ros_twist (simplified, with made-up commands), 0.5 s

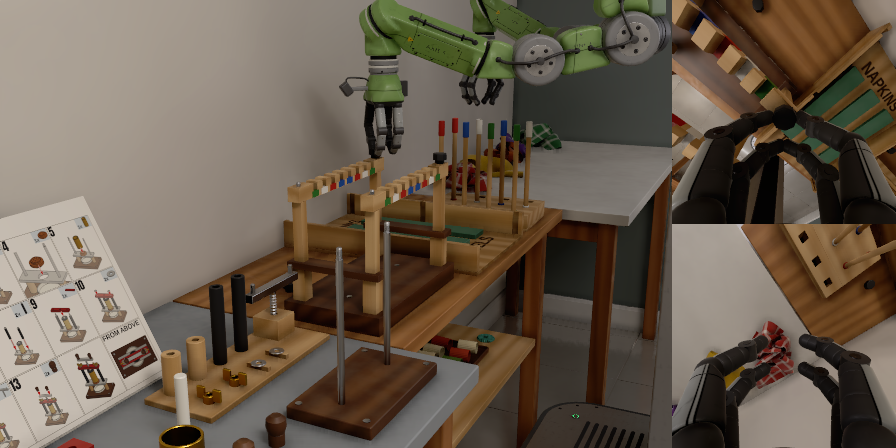R 504 -348 1037, 1 3 -100, 56 83 4, 33, tips 18 -25 146, 18 25 147, -18 24 146, -18 -25 147. L 458 370 1019, -1 2 -100, 69 -73 -2, 20, tips 19 18 146, 18 -18 146, -18 -5 145, -18 4 145. Base. Camera -247 1824 1301, 47 -84 -26, -87 -49 -2

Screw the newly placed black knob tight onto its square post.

right_twist: {linear: {x: 0.000, y: 0.000, z: 0.000}, angular: {x: 0.00, y: 0.00, z: 0.00}}
right_gripper: {position: 0.033}
right_thumb: {thumb_x: 0.000, thumb_y: 0.000, thumb_z: 0.000}
right_index: {index_x: 0.000, index_y: 0.000, index_z: 0.000}
right_middle: {middle_x: 0.000, middle_y: 0.000, middle_z: 0.000}
right_ring: {ring_x: 0.000, ring_y: 0.000, ring_z: 0.000}
left_twist: {linear: {x: -0.005, y: 0.009, z: 0.000}, angular: {x: 0.00, y: 0.01, z: -0.59}}
left_gripper: {position: 0.005}
left_thumb: {thumb_x: 0.000, thumb_y: 0.000, thumb_z: 0.000}
left_index: {index_x: 0.000, index_y: 0.000, index_z: 0.000}
left_middle: {middle_x: 0.000, middle_y: 0.000, middle_z: 0.000}
left_ring: {ring_x: 0.000, ring_y: 0.000, ring_z: 0.000}
cmd_vel: {linear: {x: 0.000, y: 0.000}, angular: {z: 0.000}}
